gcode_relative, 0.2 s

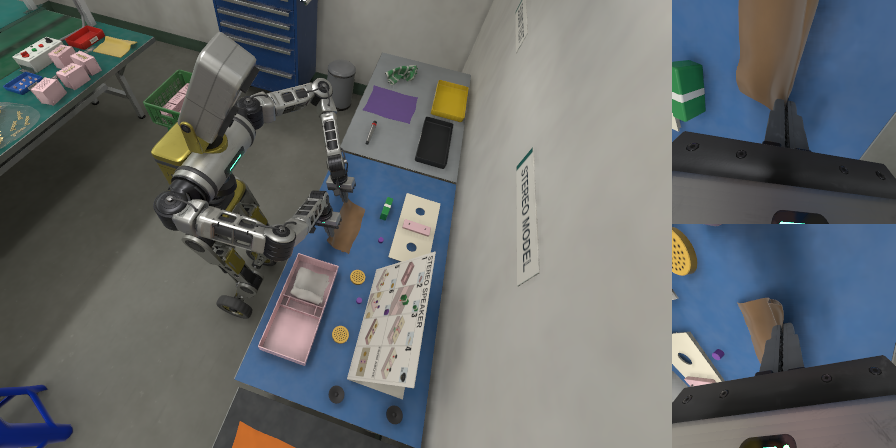R 432 62 844, 29 -1 -96, -96 1 -29, 2. L 434 250 844, 29 0 -96, -96 1 -29, 2. Base. Camera 571 -568 1932, -10 53 -84, 95 31 8

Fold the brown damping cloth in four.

T1 G91 G1 X-21.0 Y-0.4 Z-20.8 A-0.1 B-3.0 C0.0 S0.0
T2 G91 G1 X-22.3 Y-0.6 Z-20.4 A-0.1 B-3.1 C0.0 S0.0
